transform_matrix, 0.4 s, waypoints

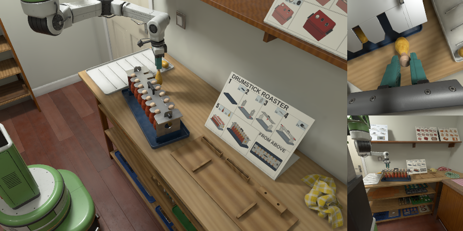R 776 -163 1073, 0 0 -100, 42 91 0, 23. Base. Camera 31 -1208 1905, 46 57 -68, 78 -63 0
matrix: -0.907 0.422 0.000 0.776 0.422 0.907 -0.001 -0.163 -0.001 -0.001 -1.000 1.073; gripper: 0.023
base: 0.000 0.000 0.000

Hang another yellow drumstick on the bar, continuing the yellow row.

matrix: -0.971 0.241 0.000 0.754 0.241 0.971 0.001 -0.218 0.000 0.001 -1.000 1.071; gripper: 0.018
